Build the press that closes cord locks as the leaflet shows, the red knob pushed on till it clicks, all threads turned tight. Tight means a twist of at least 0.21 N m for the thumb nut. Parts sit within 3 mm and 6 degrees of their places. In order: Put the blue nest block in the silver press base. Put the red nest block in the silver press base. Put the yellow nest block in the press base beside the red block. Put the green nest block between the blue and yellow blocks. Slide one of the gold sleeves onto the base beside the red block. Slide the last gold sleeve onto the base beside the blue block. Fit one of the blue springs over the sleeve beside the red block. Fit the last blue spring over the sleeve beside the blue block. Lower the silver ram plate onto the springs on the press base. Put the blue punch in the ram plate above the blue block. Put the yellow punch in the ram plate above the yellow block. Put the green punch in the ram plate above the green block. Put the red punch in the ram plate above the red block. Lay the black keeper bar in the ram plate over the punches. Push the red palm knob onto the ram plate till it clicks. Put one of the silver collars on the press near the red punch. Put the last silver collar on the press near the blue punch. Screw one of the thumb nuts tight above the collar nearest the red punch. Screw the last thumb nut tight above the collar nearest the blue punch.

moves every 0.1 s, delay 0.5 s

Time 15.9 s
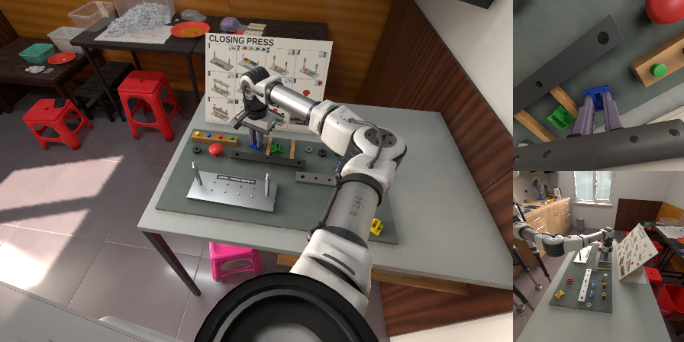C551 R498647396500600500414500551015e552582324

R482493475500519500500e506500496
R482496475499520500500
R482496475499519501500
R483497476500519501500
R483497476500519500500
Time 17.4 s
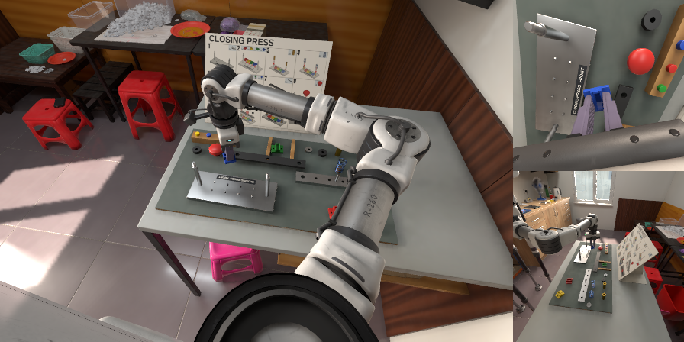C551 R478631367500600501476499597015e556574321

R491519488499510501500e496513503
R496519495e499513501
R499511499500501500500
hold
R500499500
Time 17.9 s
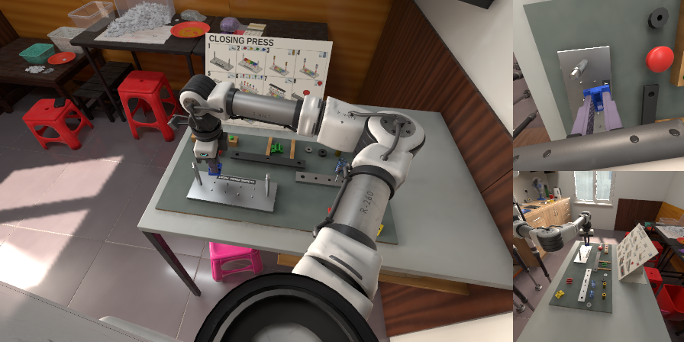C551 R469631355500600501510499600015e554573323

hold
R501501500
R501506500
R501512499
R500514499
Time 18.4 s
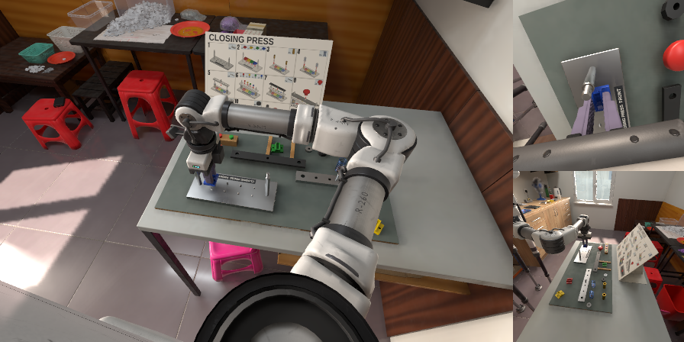C551 R467636352500600500519500598015e553576323

R500512499
R500509500
R500508500
R500505500
R500502500
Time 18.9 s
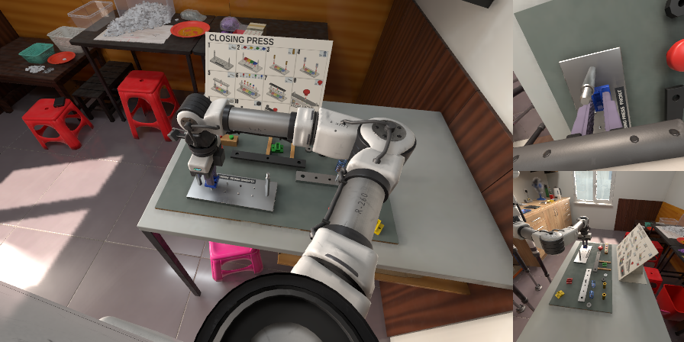C551 R467639351500600500519500598015e553577323

hold
hold
R500501500500500501510
hold
hold
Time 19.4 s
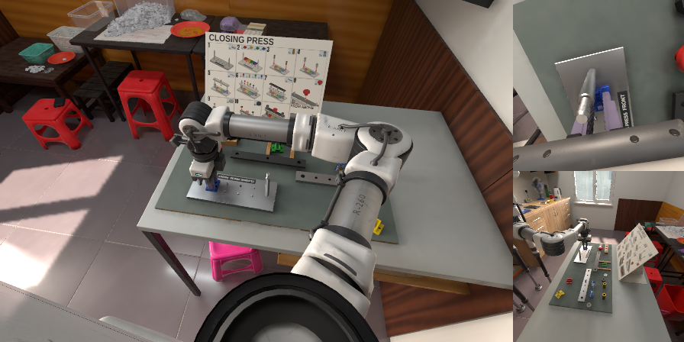C551 R467643351500600500519500598015e553579323

hold
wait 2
R500494500500500500503
R500482500
R500467500
R500453500e499478500
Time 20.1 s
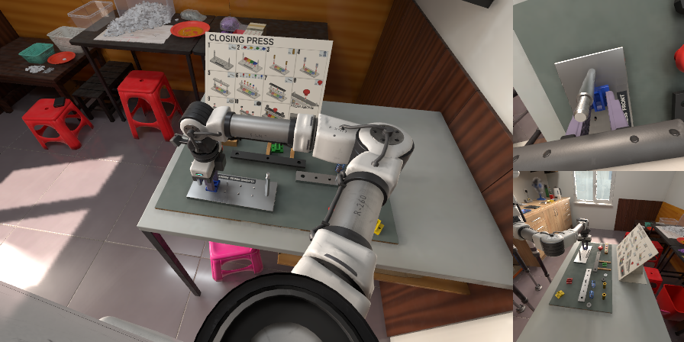C551 R467643351499600500519500598025e553579323

R504446499500502500500e501475498
R510445498499505500500e507476494
R521455495498509500500
R532471493498514500500
R539487491498518499500
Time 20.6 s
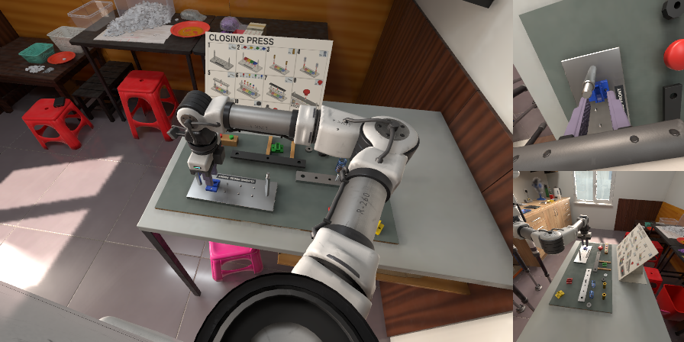C551 R467634351499600500519500598028e554576323

R542499490497519499500
R542506490497519499500
R542508490497519499500
R542509490498519499500
R542509490498519499500
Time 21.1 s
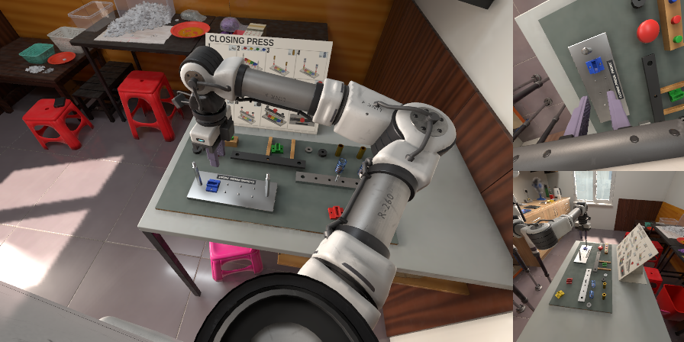C551 R477614349499600499533502594028e559566318

R542509491498519499500
R542508490497518498500
R542508490497518498500e520506467
R543508490497519498500
R543509490498519498500
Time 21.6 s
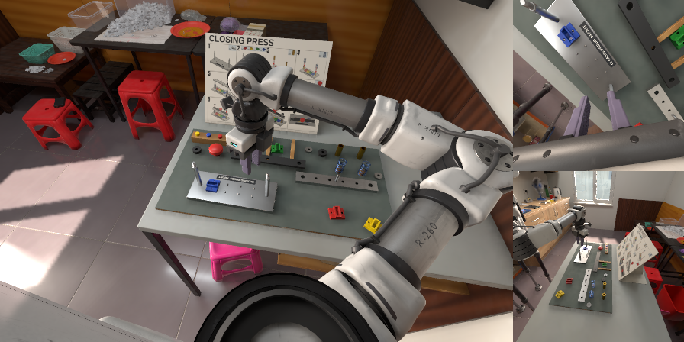C551 R498616344499600495562505578028e574567303

R542509490498519498500
R542509490498518498500
R542509491497518497500
R542509490497518497500
R542509490498519497500
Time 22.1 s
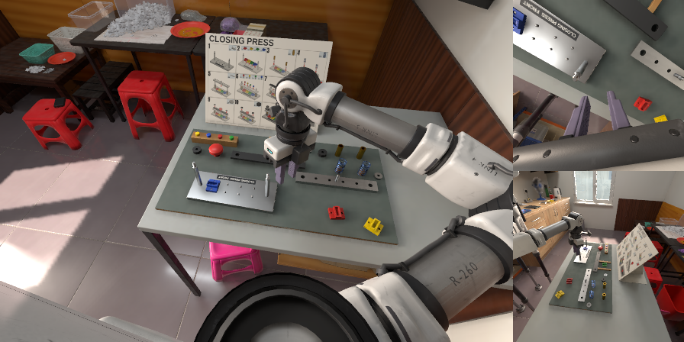C551 R519621339499600490584506554028e585569286

R541513490498518497500
R538522491498517497500
R529528493498513498500e503513484
R517528496499507499500
R506521499500503499500
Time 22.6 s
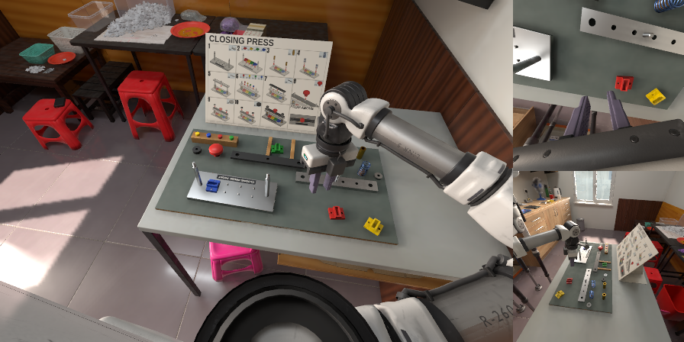C551 R540625334499599486597504524028e591570269

R501510500
hold
hold
R499509499500500500500
R498518498
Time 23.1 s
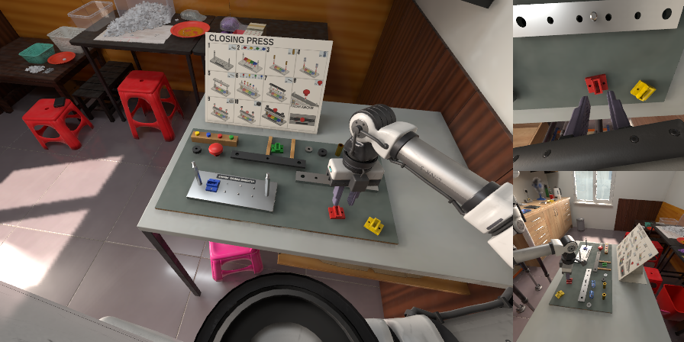C551 R554636331499599484600501502028e594573259

R497523498500501500500
R499520499
R499512500
R500504500
hold
R500500500500500500493
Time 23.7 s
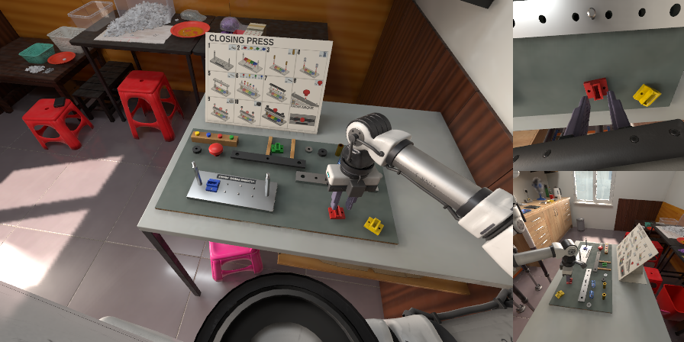C551 R554641331500599484600501501028e594576259

R500500500
hold
hold
hold
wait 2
R500500500500500500493
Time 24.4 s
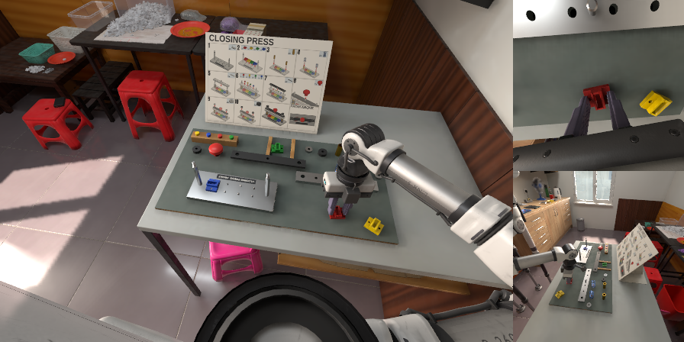C551 R554646330500599484600500500028e594579259

hold
R500500500500500500494
hold
R500500500500500500494
R500498500
R500488500
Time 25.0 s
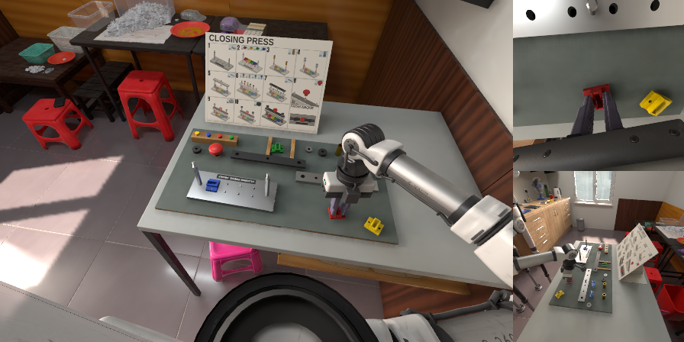C551 R554646330500599484600500500015e594579259

R499475501500499500500
R491467503500494500500
R482466505501488501500e498486511
R475471507501483501500e497490517
R473478507501481501500e496494520
R473483507501481500500
R472486508501481501500
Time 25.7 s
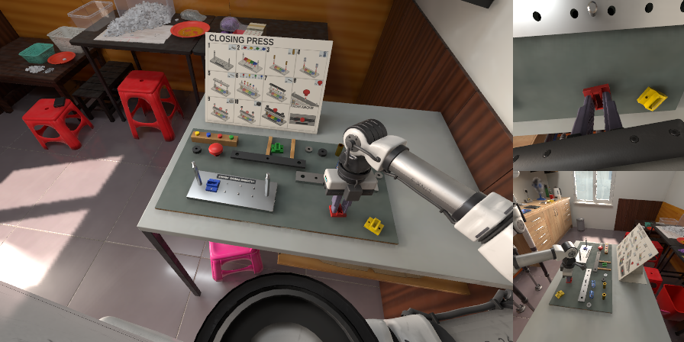C551 R554642330500599484600500501015e594576259

R472485508501481501500
R472485508501481500500
R473485507501481500500
R472485507501481500500e490483523
R472485507501481500500e488474522
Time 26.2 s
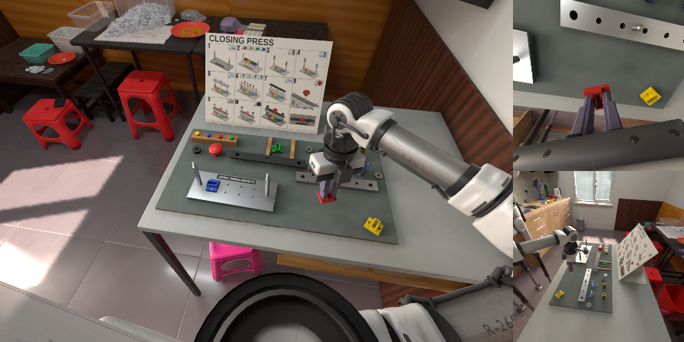C551 R542629333503599487596501528015e592571267

R472485508500481500500e487477523
R472485508500481500500
R472485508500481500500
R473485507500481499500
R473485507500481499500
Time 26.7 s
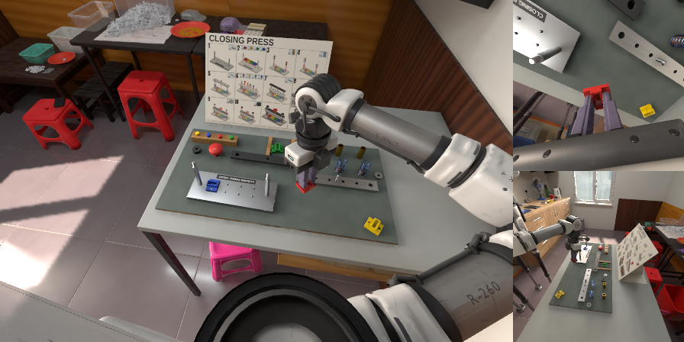C551 R528621337507599490582500558015e588566279

R472487508500481499500
R472491508499481499500
R472499507499481499500
R474509507499482499500
R479525506500485499500
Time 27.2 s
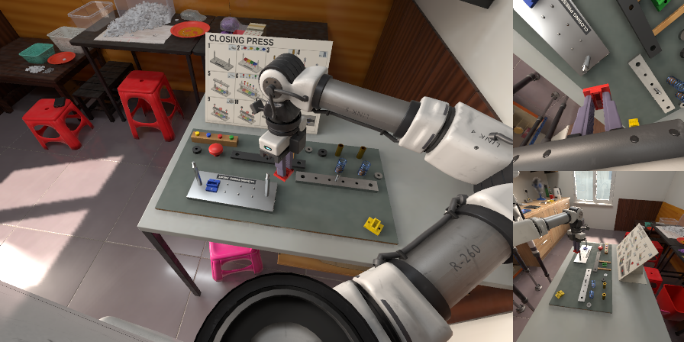C551 R514614341511599493558500582015e581558291

R486540504500490500500
R493548502500495500500
R497548501
R499540500
R500530499
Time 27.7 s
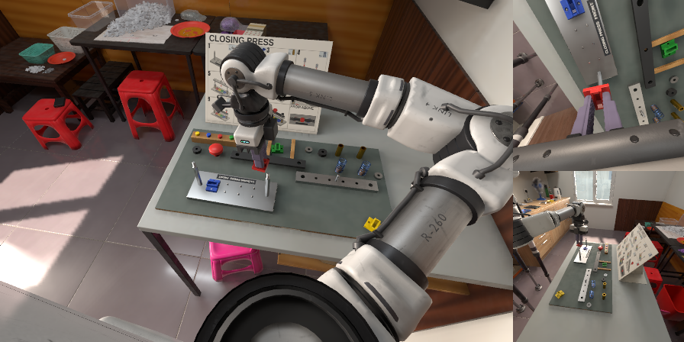C551 R501611345514599496528500596015e572556304

R501516499
R500506500
hold
hold
hold
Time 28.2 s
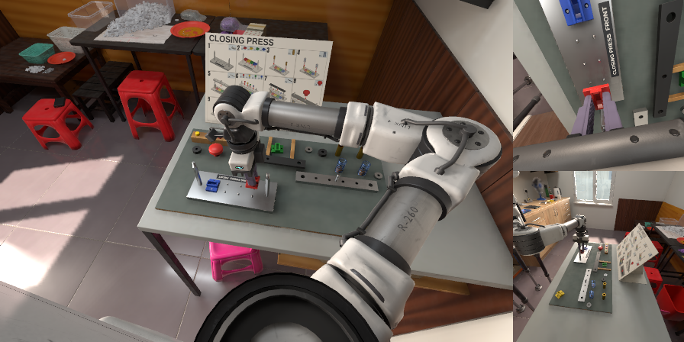C551 R497632346515599497519500598015e569566309

R500506500e501506500
R501511499e501510500
R501513499
R500511500
R500510500
R500508500
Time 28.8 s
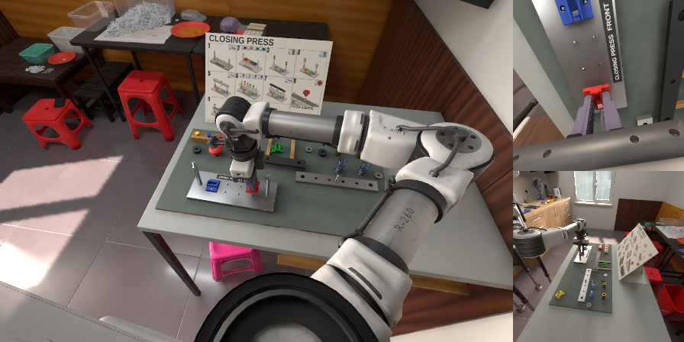C551 R497637346515599497519500598015e569568309

R500505500
hold
hold
R500501500500500500510
hold
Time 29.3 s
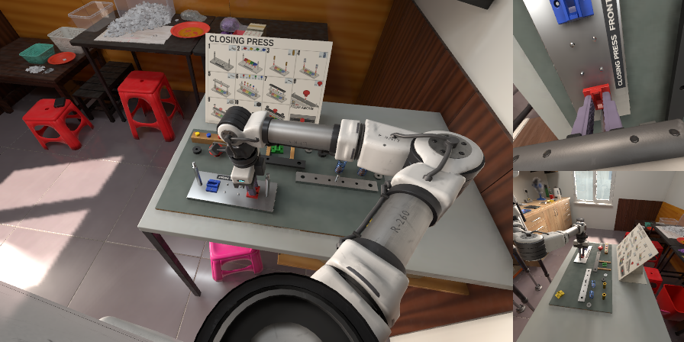C551 R497643346515599497519500598015e569572309

hold
R500500500
R500494500500500500503
R500483500
R500468500
R500455500
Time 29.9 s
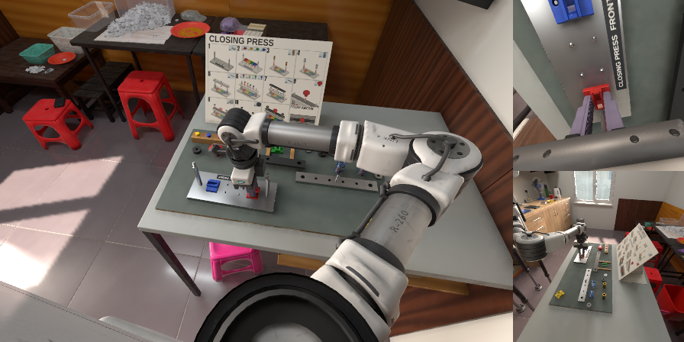C551 R497644346515599497519500598024e569573310

R508450498499497501500
R520453494498492502500
R533466490498488502500
R542481487498484502500e531502459
R547494485498482503500
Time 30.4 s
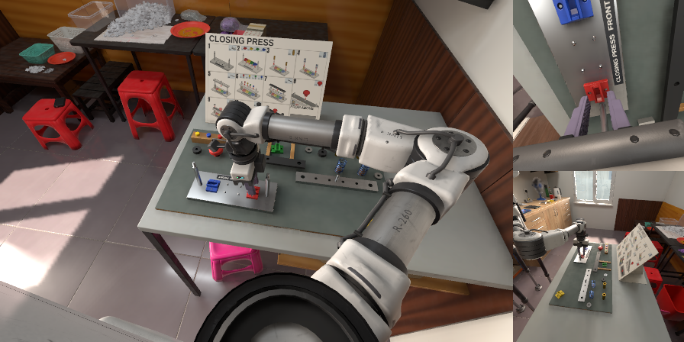C551 R497637346515599497519500598028e569569309

R549501485498482503500
R549504485498482503500
R548505485499482503500
R548505485499482503500
R548504485499482502500
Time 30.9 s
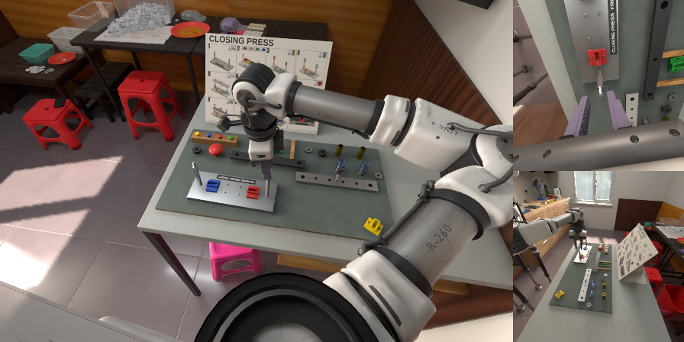C551 R508618342513599497504502600028e578561297

R548504485499482502500
R548504485499481503500
R548504485499481503500e504498453
R548504485499481502500e501492457
R548506485500482502500
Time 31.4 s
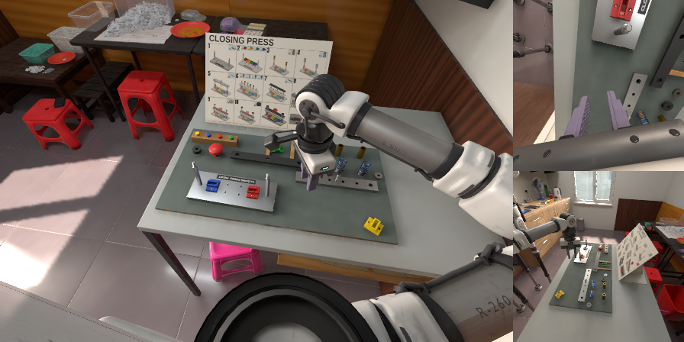C551 R532619334507600499472503596028e591568271

R547511485500482503500
R543520486500484502500
R534530489500486501500
R522534493500491501500
R511532497500495500500
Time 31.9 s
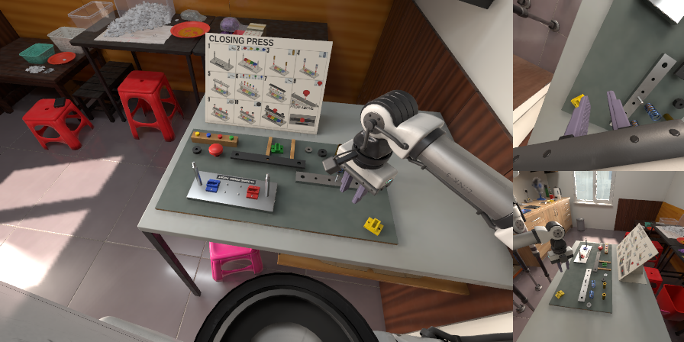C551 R556621327503600499443503582028e594570247

R504522499
R501510500
R500502500500500500500
hold
hold
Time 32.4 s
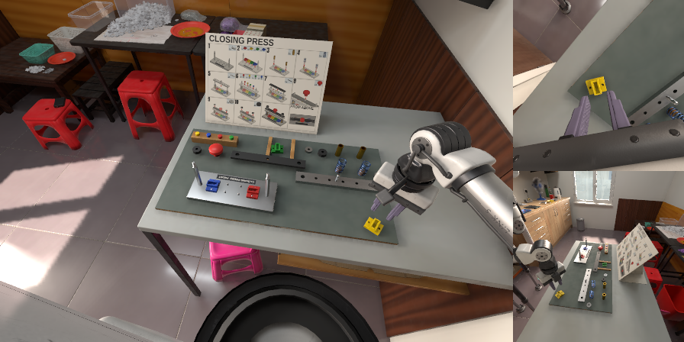C551 R575632321499600500424499566028e593578233

R500510501
R500519501
R500524501
R500521501
R500513501
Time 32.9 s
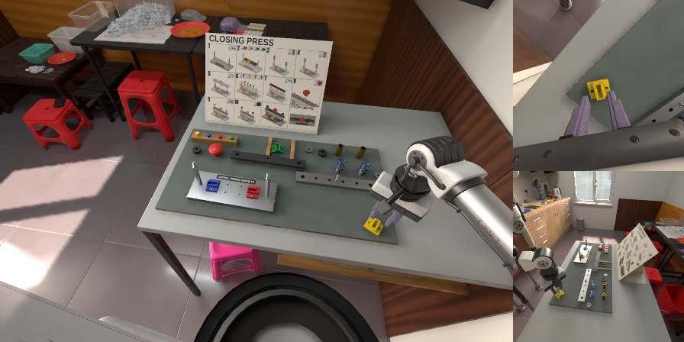C551 R576638321499600500423500564028e593581232

hold
hold
R500499500500500500493
hold
hold
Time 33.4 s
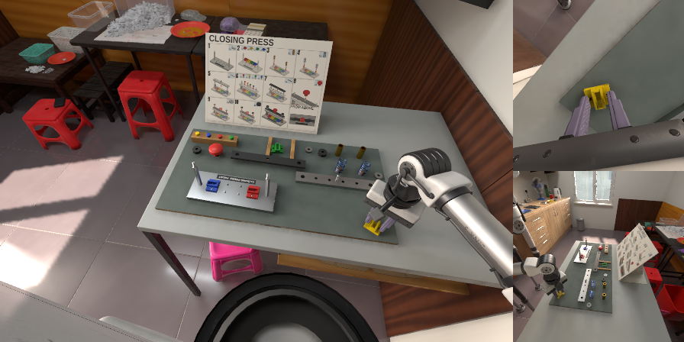C551 R576647321499600500423500564028e593584232

R500500500500500500493
hold
R500500500500500500494
hold
R500500500500500500494
R500498500e500502498
